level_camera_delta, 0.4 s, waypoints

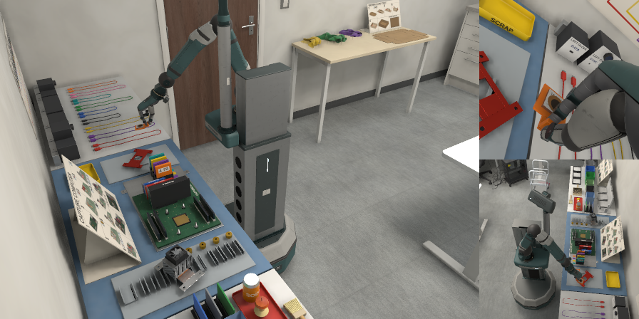R -455 904 1642, -1 100 0, -99 -1 -14, 0, tips 16 40 125, 17 55 126, 6 45 63. Base. Camera 1064, 0 57 82, 100 1 0

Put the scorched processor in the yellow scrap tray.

R397522397499483505500t503512496i502486495m500500500 B500500500
